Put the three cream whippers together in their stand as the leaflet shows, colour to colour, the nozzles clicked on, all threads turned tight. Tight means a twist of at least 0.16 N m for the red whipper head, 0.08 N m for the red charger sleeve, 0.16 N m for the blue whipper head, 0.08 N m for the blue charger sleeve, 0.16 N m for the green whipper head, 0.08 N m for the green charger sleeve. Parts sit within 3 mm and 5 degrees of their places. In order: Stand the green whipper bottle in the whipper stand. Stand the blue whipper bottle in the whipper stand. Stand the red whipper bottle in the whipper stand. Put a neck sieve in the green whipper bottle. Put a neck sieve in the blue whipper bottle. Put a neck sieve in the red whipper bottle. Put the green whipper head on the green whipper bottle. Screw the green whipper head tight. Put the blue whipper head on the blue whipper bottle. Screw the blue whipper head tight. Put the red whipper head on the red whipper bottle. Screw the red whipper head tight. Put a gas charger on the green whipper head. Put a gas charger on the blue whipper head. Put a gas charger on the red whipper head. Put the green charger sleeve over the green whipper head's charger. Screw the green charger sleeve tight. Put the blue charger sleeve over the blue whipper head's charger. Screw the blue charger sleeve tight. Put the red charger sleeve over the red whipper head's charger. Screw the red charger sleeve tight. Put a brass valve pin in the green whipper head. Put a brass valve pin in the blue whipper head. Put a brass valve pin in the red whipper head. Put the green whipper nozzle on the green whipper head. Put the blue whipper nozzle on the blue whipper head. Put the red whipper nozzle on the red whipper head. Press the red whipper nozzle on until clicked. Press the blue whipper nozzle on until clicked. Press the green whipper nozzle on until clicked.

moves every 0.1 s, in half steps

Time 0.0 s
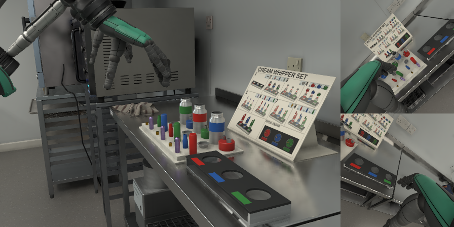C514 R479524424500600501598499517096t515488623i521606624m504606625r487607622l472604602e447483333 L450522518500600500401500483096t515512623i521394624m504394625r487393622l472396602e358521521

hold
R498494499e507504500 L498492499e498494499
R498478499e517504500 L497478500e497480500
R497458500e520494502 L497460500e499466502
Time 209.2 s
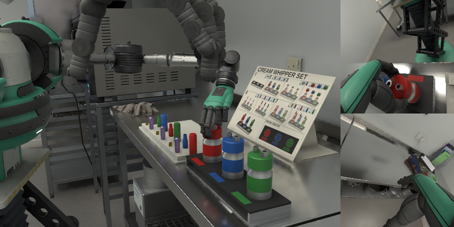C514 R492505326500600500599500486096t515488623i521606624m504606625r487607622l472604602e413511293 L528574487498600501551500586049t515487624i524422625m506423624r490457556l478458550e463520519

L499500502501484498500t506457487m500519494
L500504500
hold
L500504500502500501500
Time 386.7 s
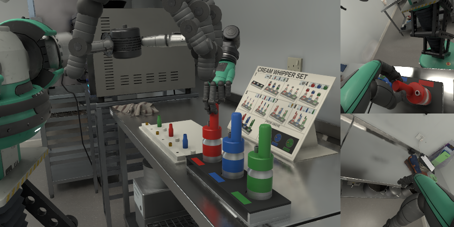C514 R492505326500600500599500486096t515488623i521606624m504606625r487607622l472604602e412511293 L529556484501600501550499587017t519470624i524438625m505439624r490457556l478458551e464507518

L499516502503514504500
L499516502503512504500
L501516503502512501500
hold
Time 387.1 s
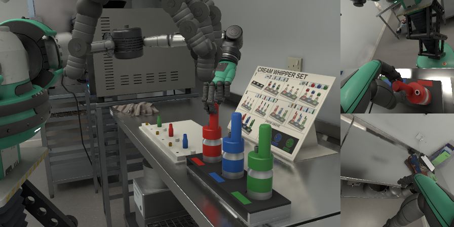C514 R492506325500600500599500486096t515488623i521606624m504606625r487607622l472604602e412511293 L529556483500600501557499582017t519470624i524438625m505439624r490457556l478458551e465508515

Lt497463483m500516493
L501500503500498500500
hold
L502502501
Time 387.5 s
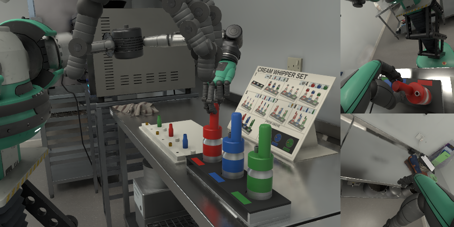C514 R492506326500600500599500486096t515488623i521606624m504606625r487607622l472604602e412511293 L529556484501600500556499583017t516470624i525438625m506438625r490457556l478458551e465507516

hold
hold
L499510502501506503500
L497516501503512504500
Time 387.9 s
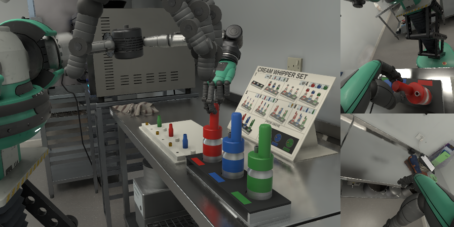C514 R492505326500600500599500486096t515488623i521606624m504606625r487607622l472604602e412511293 L529556484501600500557500582017t516470624i525438625m506438625r490457556l478458551e465508515

L499516502
L499516502
hold
hold
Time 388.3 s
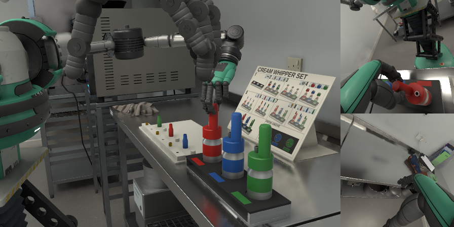C514 R491505326500600500599500486096t515488623i521606624m504606625r487607622l472604602e412511293 L528556483500600501560499580017t516470624i525438625m506438625r490457556l478458551e466508514

hold
L503510504t498480494i498510497m500509497
L503506504t501500500i500501500m500501500
L502504501t500501500i500499500m500499500
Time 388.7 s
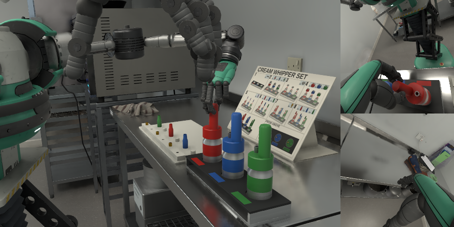C514 R492506326500600500599500486096t515488623i521606624m504606625r487607622l472604602e412511293 L529556484500600501561499580020t517472624i525437626m506438625r490457556l478458551e466508514

L502504501502498501500t500501500i500498500m500498500
L501500503499480502500t499501500i500498500m500497500
L500496504499458502500t499502500i500498500m500497500
L499494506500430500500t499505500i499494500m500493500r500502503l501502502e454494566
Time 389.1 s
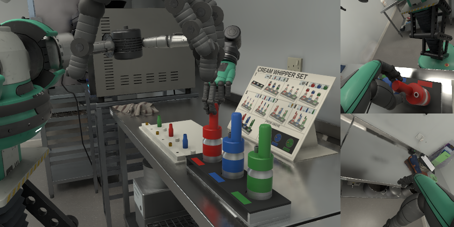C514 R492506326500600500599500486096t515488623i521606624m504606625r487607622l472604602e412511293 L529556484499600501545500590025t516474624i525434626m506434625r490457556l478458551e464508518

L498494503500410500500t499504500i499494500m500495500r500501503l501502503
L498496503500412500500t499502500i499495499r500502506l501502506
L497498501498428499500i499499500
L500498500498458499500i500501500l500501503
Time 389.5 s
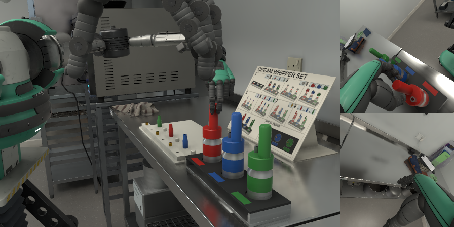C514 R492505326500600500599500486096t515488623i521606624m504606625r487607622l472604602e412511293 L528556485498600501491499600033t515477624i524429625m506429625r490459562l479461557e452507531

Lr500500502l500500502e483496514
L501500498r500500502l500500502
Lr500500502
Lr500500502
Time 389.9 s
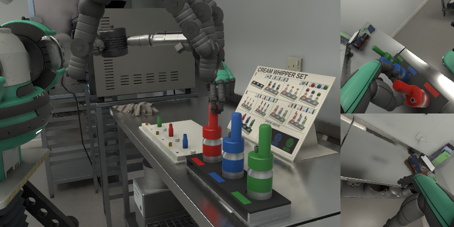C514 R492506326500600500599500486096t515488623i521606624m504606625r487607622l472604602e413512293 L529556484498600500488500599032t515477624i524430625m506429625r490459564l478461559e450507533

Lt500496500i500505500m500505500r500501502
L497500498501500498500
L496500495i500505500m500505500
Lt500497500i500506500m500505500
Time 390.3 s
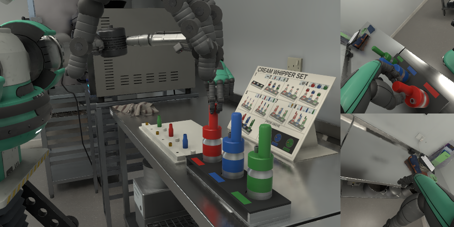C514 R492505326500600500599500486096t515488623i521606624m504606625r487607622l472604602e413512293 L528555484499600500488499599024t515474624i524435626m506434625r490460566l478461559e450507533

L500500500t500497500i500505500m500505500
Lt500501500m501500500
Lt500493498i499503498m500503498r500500499
Lt501484496i498507498m500507497r500500497l501499498
Lt501481494i498508497m499508496
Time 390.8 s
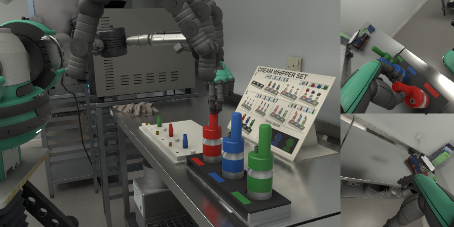C514 R492505326500600500599500486096t515488623i521606624m504606625r487607622l472604602e413512293 L528556484499600500488499599020t515472624i524437625m506436625r490460564l479460558e450507533

L500494500t501486496i499507498m500507497r500500497l501500497
L500494500500494500500m500508497r500500497l500500498
L501494498500486500500t501487497l500500498
L501494498501478498500t501484496i498508498r500500497l500500498
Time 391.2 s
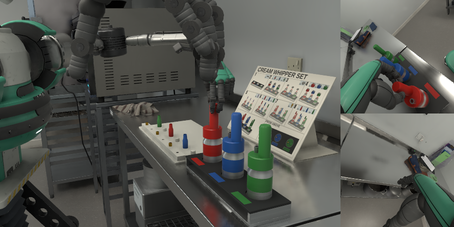C514 R492506326500600500599500486096t515488623i521606624m504606625r487607622l472604602e413512293 L528555484499600501482499598020t515472624i524438625m506436625r490460561l479460555e449507534

L501494498501476498500t502482494i498509497m499509496l500499498
L500498500500480500500t502480494i498510497m499510496r500499497l500499498
L498502499l500499498
L500504500t501487497i499507498m500507498r500499498l500499498
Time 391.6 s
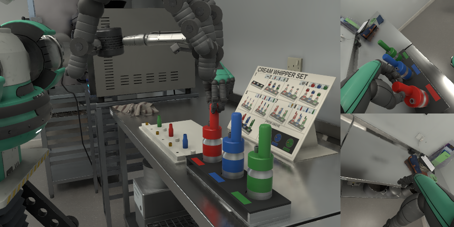C514 R492505326500600500599500486096t515488623i521606624m504606625r487607622l472604602e413512293 L528555484499600500471499596019t515471624i524438625m506436625r490459558l478459553e447507536

Lt501487496r500499498l500499498
hold
Lt501486496m500507497r500499499
hold
Lt501490498i499505499m500506498
Lt500497499i500502499m500502499
Lt500501500i500499500m500499500
Lt500501500i500499500
Lt500502500i500498500m500498500
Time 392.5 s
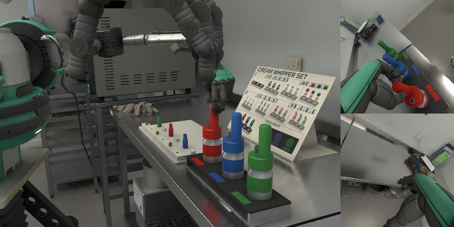C514 R492506326500600500599500486096t515488623i521606624m504606625r487607622l472604602e413512293 L528556484499600501471499596023t515474624i524436626m506435625r490458556l478458551e447507536

Lt500502500i500498500m500498500
L500496500t500506500i500493500m500493500r500501502l500501501
L500474500t500504500i499492500r500503503e498486499
L500444500i500495500r500501506l501502505e497478498
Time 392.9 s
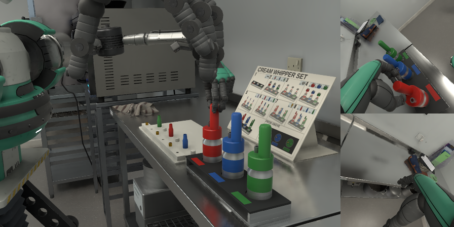C514 R492505326500600500599500486096t515488623i521606624m504606625r487607622l472604602e413511293 L529553484499600501471499596034t515478624i524429626m506428625r490460559l478459552e447506535

L498414503i500498500m500499500l501501503e495466497
L491410509500496500500r500500504l501502504
L480440528500478500500l501502503
L467492548500460500500r500500502
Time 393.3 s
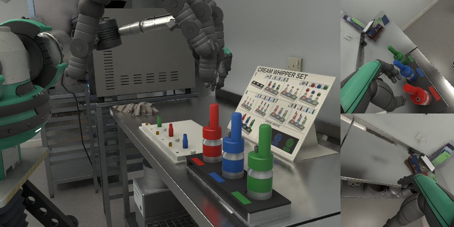C514 R492506325500600500599500486096t515488623i521606624m504606625r487607622l472604602e412511293 L526539487499600501462499593035t515479624i524428626m506428625r491460563l479462557e444501537

L455540564500448500500r500500502l500500502
L450560569500446500500
L448570569500444500500r499500502
L449572568500444500500l500499501
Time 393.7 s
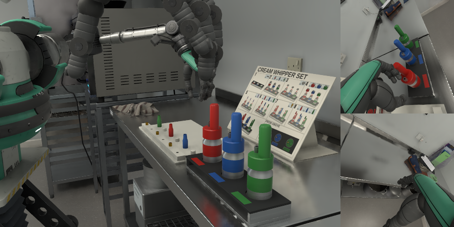C514 R492505326500600500599500486096t515488623i521606624m504606625r487607622l472604602e412511293 L516551501499600500431499572035t515479624i524428626m506428625r490460566l479461559e425506546

L450572566500444500500
L451574567500446500500
L450574569500446500500
L449572570500446500500
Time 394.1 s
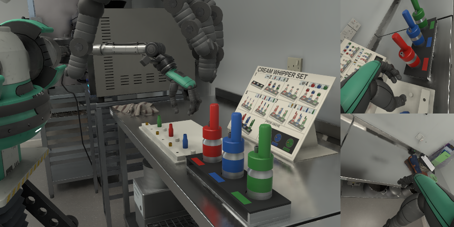C514 R492505326500600500599500486096t515488623i521606624m504606625r487607622l472604602e412511293 L506566514500600500409500541035t515479624i524428626m506428625r490460566l479461559e407513550

L449572570500444500500
L451574567500446500500
L459578557502452501500e449516492
L468580546502460501500
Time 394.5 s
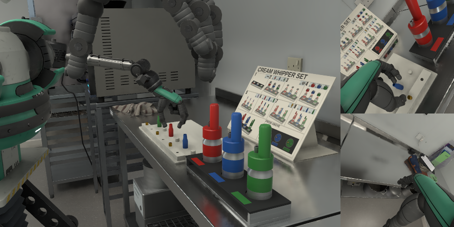C514 R492506326500600500599500486096t515488623i521606624m504606625r487607622l472604602e412511293 L497581527499600500400500507035t515479624i524428626m506428625r490460566l479461559e393516549

L480568528500476500500
L490552513
L498528503
hold
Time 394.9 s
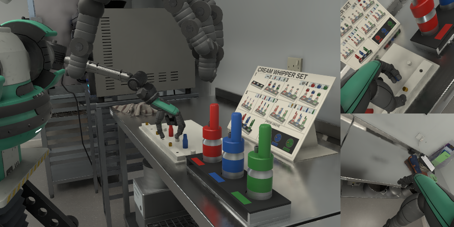C514 R492505326500600500599500486096t515488623i521606624m504606625r487607622l472604602e412511293 L495590529500600499400500500035t515479624i524428626m506428625r490460566l479461559e392517549

L500500500
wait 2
Lt500496500i500506500m500505500
L500502500
L501514498t500496500i500506500m500505500
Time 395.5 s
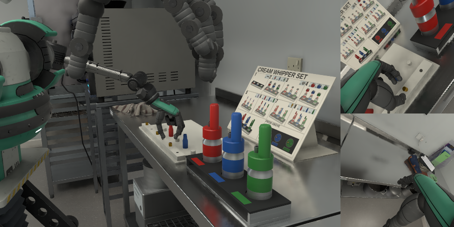C514 R492505326500600500599500486096t515488623i521606624m504606625r487607622l472604602e412511293 L495590529500600499400500500027t515475624i524433626m506432625r490460566l479461559e392517549

L501528498t500497500m500504500
L501534498t500497500
L500530500t500501500i500501500m501500500
L499518502t500495499i499504499m500503499r500500499
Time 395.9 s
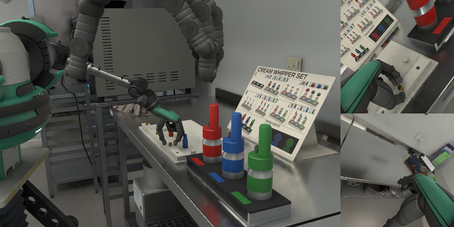C514 R492505326500600500599500486096t515488623i521606624m504606625r487607622l472604602e412511293 L495596529500600499400500500023t515473624i524435626m506435625r490460566l479461559e394517550

Lt500499500i499500500m501500500r501500500
Lt500496499i500502499m500502499
Lt501490498i500504499m500505499r500499498l500500498
Lt500500501i501499500m500499500r500499500l500500501
Lt499499501i500503501m500503501l500500501
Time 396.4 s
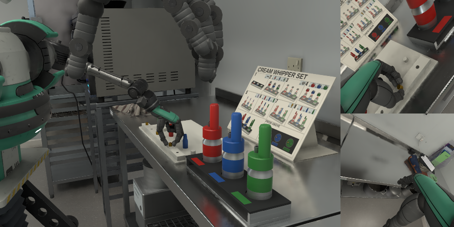C514 R492505326500600500599500486096t515488623i521606624m504606625r487607622l472604602e412511293 L495597529500600499400500500012t516466623i523439624m506439624r490459565l479461558e394517550

Lt499501502m500503501r500500501
Lt500497500i500504500
L500500500t500495500i500506500m500505500
Lt500495500i500506500m500505500
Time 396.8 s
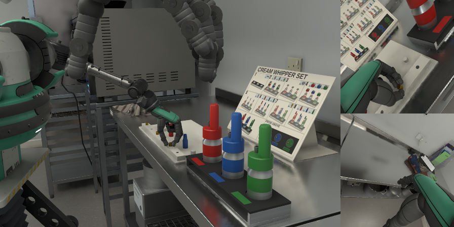C514 R492505326500600500599500486096t515488623i521606624m504606625r487607622l472604602e412511293 L495597529500600499400500500009t515466624i524442626m506442625r490459566l479461560e394517550

Lt500496500i500505500m500505500
Lt500499500m500501500
Lt500494498i499503499m500502499l500500499
Lt501489496i499505498m499504497r500500497l500500497
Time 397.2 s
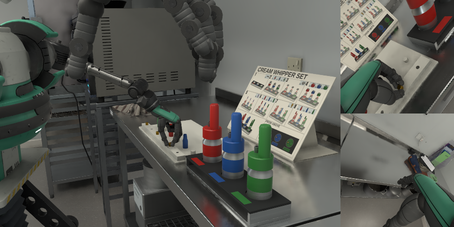C514 R492505326500600500599500486096t515488623i521606624m504606625r487607622l472604602e412511293 L495597529500600499400500500005t515465625i524445626m507444626r490459566l478461560e394517550

Lt501486495i498506497m499506497l501500497
L500486500r500500497
L500460500i498507497m500507497r500500497l501499498
L500428500l501500498
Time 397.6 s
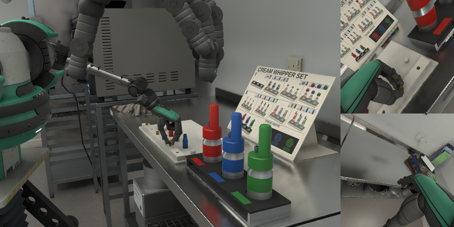C514 R492505326500600500599500486096t515488623i521606624m504606625r487607622l472604602e412511293 L495594529500600499400500500002t515463624i524445625m506445625r490459562l479460556e393517549

L500402500r500500497l500500498e472506493
L502388497r500500497l500500498e481504496
L507384492e492506498
L510390483t501488496r500499497l500499498
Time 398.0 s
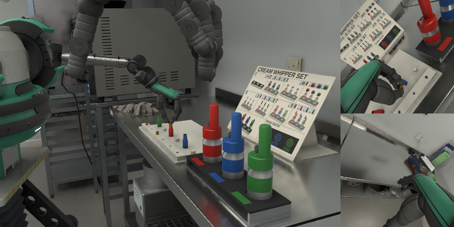C514 R492505326500600500599500486096t515488623i521606624m504606625r487607622l472604602e412511293 L495573529500600500400500500002t515463624i524445625m506445625r490460559l479460554e389517549

L521392466
L529404448502496501500
L539420430502490501500r499499498l500499498
L546438418500486500500
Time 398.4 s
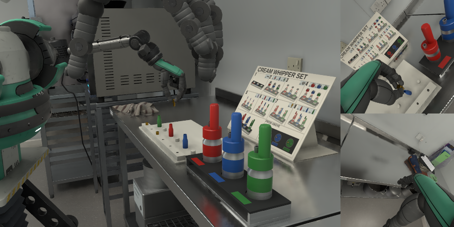C514 R492505326500600500599500486096t515488623i521606624m504606625r487607622l472604602e412511293 L501553519500600500400500497002t515463624i524445625m506445625r490459557l479459552e398514550

L551454409500486500500
L552466403500486500500
L554474399500488500500
L554478399499488497500e609458469
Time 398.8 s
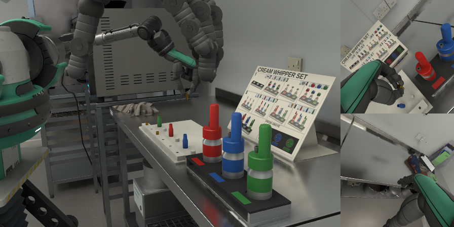C514 R492505326500600500599500486096t515488623i521606624m504606625r487607622l472604602e412511293 L511546500499600501401499488002t515463624i524445625m506445625r490458556l478458551e419507548

L555476400499488497500
L554476399501486498500
L554476399500486500500
L554478399500488500500
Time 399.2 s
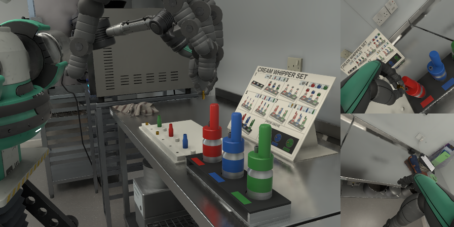C514 R492505326500600500599500486096t515488623i521606624m504606625r487607622l472604602e412511293 L522541480500600501402500478002t515463624i524445625m506445625r490458556l478458551e440499539

L553476401499488497500e587464425
L553478401499488497500
L553474401501488498500
L554482399500486500500
